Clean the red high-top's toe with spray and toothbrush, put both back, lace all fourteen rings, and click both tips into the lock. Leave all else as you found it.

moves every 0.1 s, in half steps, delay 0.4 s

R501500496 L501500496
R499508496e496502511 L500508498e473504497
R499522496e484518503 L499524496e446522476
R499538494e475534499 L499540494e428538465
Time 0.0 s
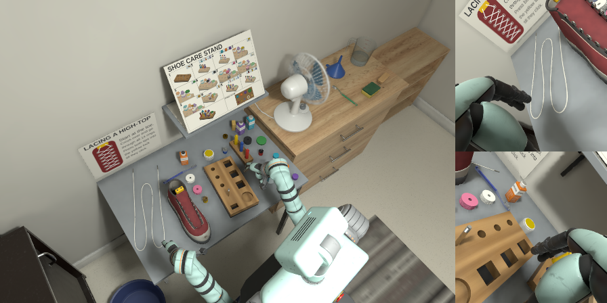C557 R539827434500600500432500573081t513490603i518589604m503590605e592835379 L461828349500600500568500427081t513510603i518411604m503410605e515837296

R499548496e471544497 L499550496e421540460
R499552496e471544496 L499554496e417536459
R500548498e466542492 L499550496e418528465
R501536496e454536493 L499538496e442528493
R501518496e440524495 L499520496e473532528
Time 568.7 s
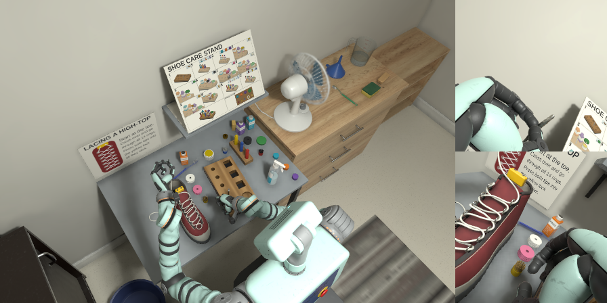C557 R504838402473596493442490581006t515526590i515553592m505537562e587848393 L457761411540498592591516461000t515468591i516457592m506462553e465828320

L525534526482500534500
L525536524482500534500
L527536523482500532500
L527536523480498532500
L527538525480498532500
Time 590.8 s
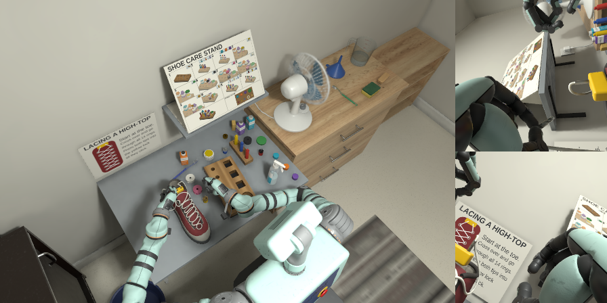C557 R486824422430560538462423552006t515526590i515553592m505537562e596835413 L449811410463541584429546447000t515469591i516457592m505462552e439797285

L523518512498518533500t502488493
L525528512498518531500
L525532513500518531500t502487493i503512491
L523530512499516529500t502488493
L516520507500510518500
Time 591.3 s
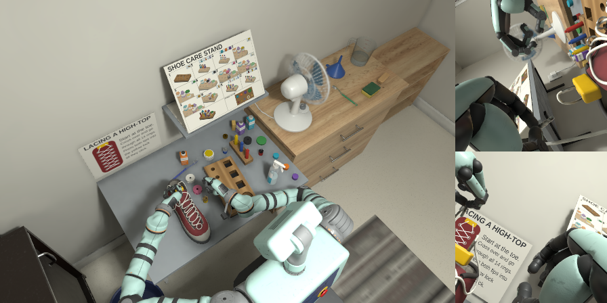C557 R486824422430560538462423552006t515526590i515553592m505537562e596835413 L453813414468530590410520461000t515469591i516457592m505462552e438792291

L508506500
hold
hold
hold
hold
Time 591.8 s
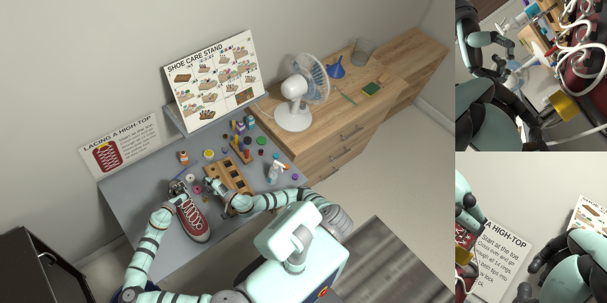C557 R486824422430560538462423552006t515526590i515553592m505537562e596835413 L458820418474523594404499473000t515469591i516457592m505462552e439792297

hold
L504502499492500500500
L502504500488500500500
L500502498492500502500t502487493
hold
Lt502488493i503511492
hold
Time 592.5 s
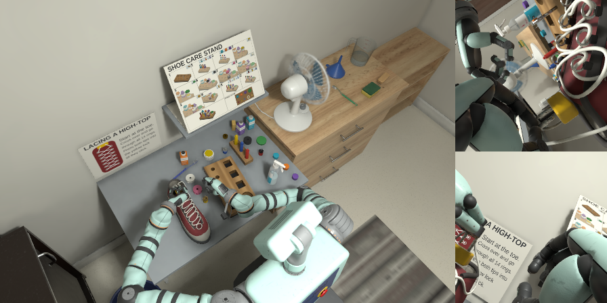C557 R486824422430560538462423552006t515526590i515553592m505537562e596835413 L458821418474527593404498473000t515469591i516457592m505462552e439790298

hold
L506502499
L506504499
L504504497
L504504497
L504504497
Lt502486492i503513490
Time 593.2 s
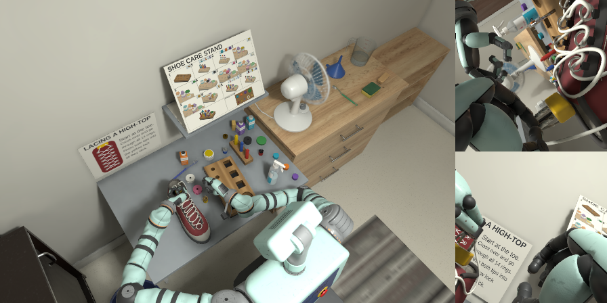C557 R486824422430560538462423552006t515526590i515553592m505537562e596835413 L457821418474529592404497473000t515469591i516457592m505462552e439787299

Lt503483490i504515488
Lt503481488i504517486
Lt504479485i505519483
L504502497t504477483i506521481
L504504497
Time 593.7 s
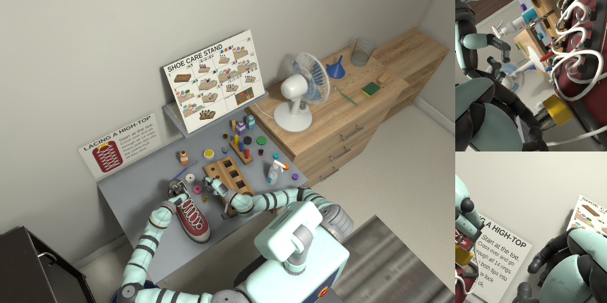C557 R486824422430560538462423552006t515526590i515553592m505537562e596835413 L458822418474529592404497473000t515469591i516457592m505462552e439788299

L504506497
L504508497i506521480
L504508497
L504508497
L504510497
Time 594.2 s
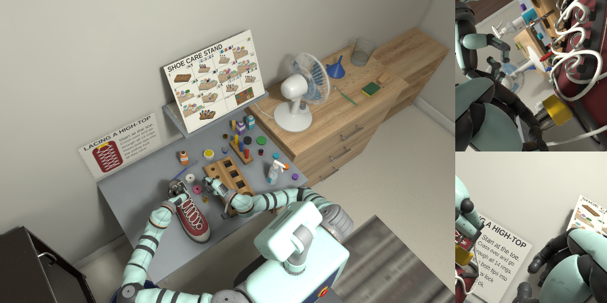C557 R486824422430560538462423552006t515526590i515553592m505537562e596835413 L457822418474529592404497473000t514468591i516457592m505462552e439788299

hold
L504504497
R502500498
L504502497
hold
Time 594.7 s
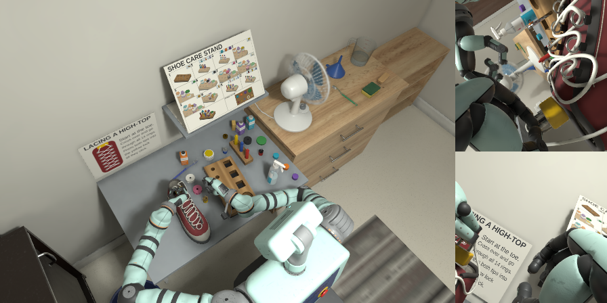C557 R486824422430560538462423552006t515526590i515553592m505537562e596835413 L457824418474529592404497473000t514468591i516457593m505462552e439790299

hold
Lt504480486i505519484
Lt503484490i504515488
Lt502488493i503512491
Lt501490494i502510492
Lt501491495i502509494
Lt501492496i502508495
L504500497t501493496i501507495
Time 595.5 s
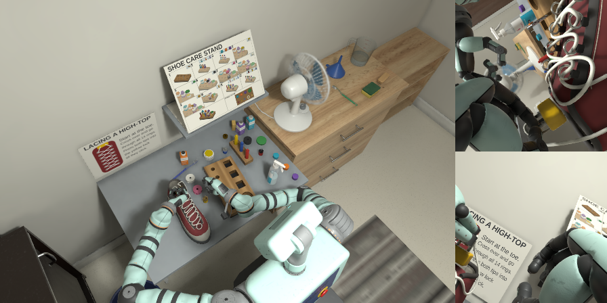C557 R486824422430560538462423552006t515526590i515553592m505537562e596835413 L457824418474529592404497473000t514468591i516457593m505462552e439790299

L504498497t501494497i501507496
L504496497i501506496
L502494498m500501501
Lt501495497
Lm500501502
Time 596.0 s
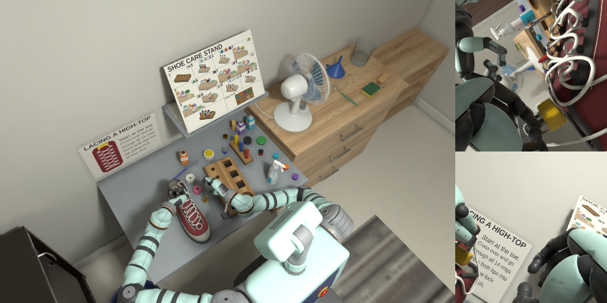C557 R486824422430560538462423552006t515526590i515553592m505537562e596835413 L458824418474529592404497473000t514469591i517457593m505462552e439790298

Lt500495497
Li501505497
Lm500500501
hold
hold
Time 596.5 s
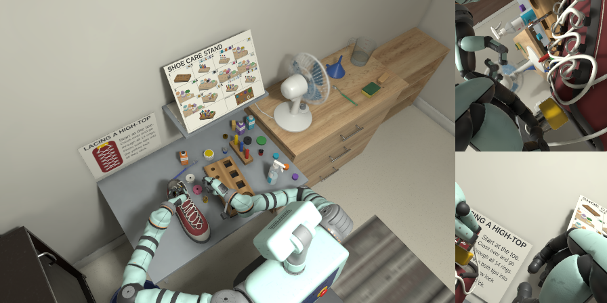C557 R486824422430560538462423552006t515526590i515553592m505537562e596835413 L457823418474529592404497473000t516469591i516457592m505463554e439789298

hold
Lm500500501
hold
Lt499496498i501504497
Lt499499498i500499498m500500502
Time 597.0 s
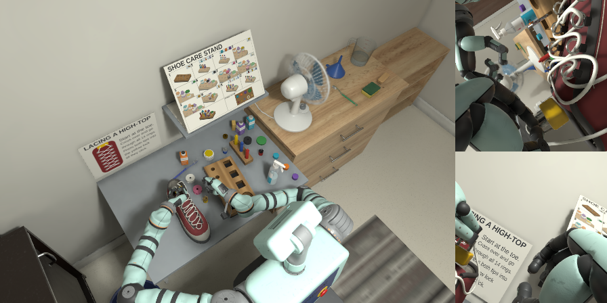C557 R486824422430560538462423552006t515526590i515553592m505537562e596835413 L457823418474529592404497473000t516469591i516457592m505463555e439789298

Lt499503499i499493499m500500504
Lt499505500i499491500
Li499492500m500500502
Lt500503500m500500502
Li500498500
Lm500500502
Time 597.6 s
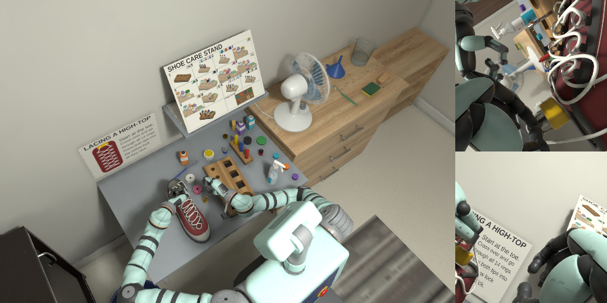C557 R486824422430560538462423552006t515526590i515553592m505537562e596835413 L457823418474529592404497473000t515469590i516455591m505463557e439789298

Lm500500502
Lm500500502
L506496491
L510488476
L510480466501498494500
L503470463500492482500
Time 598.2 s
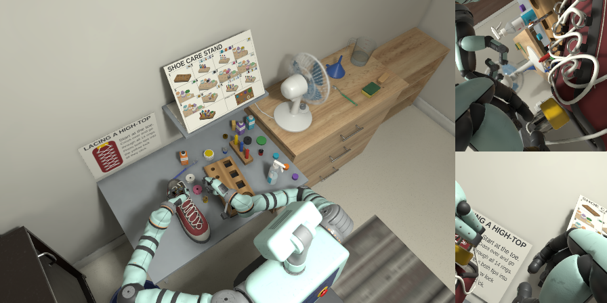C557 R486824422430560538462423552006t515526590i515553592m505537562e596835413 L457823418474529592404497473006t515474590i515447592m505463561e439789298

L495464464499486472500
L492464467500484469500
R506500499 L490470469500484469500
R510496498 L488484472500484467500
R516494497 L485492476502482467500
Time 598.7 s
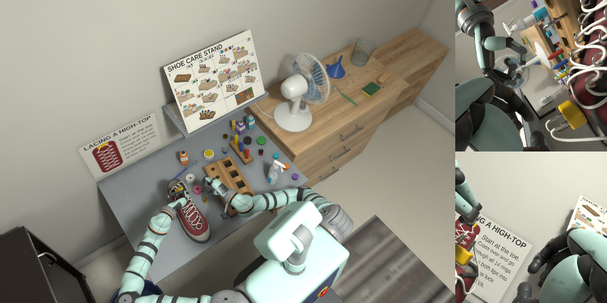C557 R486824422430560538462423552006t515526590i515553592m505537562e596835413 L458818410473532591405506469006t515474590i515447592m505463562e438787292

R518492499 L484498479502482469500
R518492499 L484500479500484469500
R518492499 L484500479500484469500
R518492499 L482498479500482469500
R518492499 L483500477500482469500
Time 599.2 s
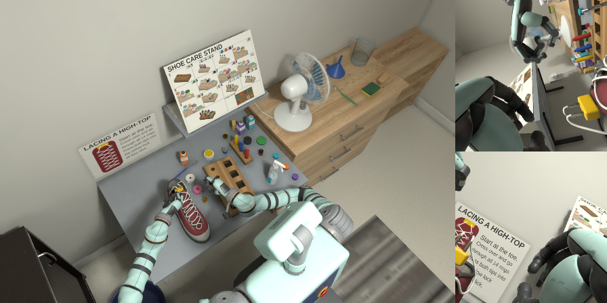C557 R488823422430560538462423552006t515526590i515553592m505537562e597835414 L453813403469541586418534454006t515474590i515447592m505463562e438788281

R518492499 L483500477502484469500
R518492497 L484500479502484469500
R518490497 L484500479500482467500
R518492499 L481500477500482467500
R518492499 L481500477500482469500
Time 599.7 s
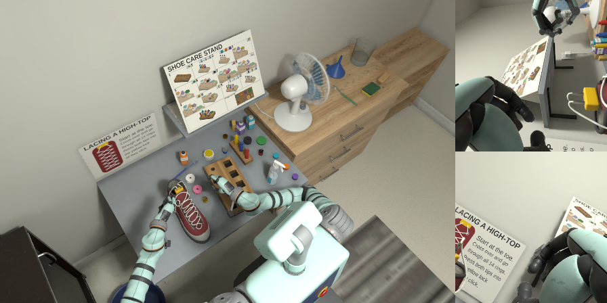C557 R492820422430560538462423552006t515526590i515553592m505537562e601835414 L448813397470551580440555442006t515474590i515447592m505463562e440794274

R518492499e503484516 L483502477500482469500
R518492499 L483500477500482469500
R518492499 L483500477502484469500
R518492499 L483500477502484469500
R518492499 L481502477500482469500
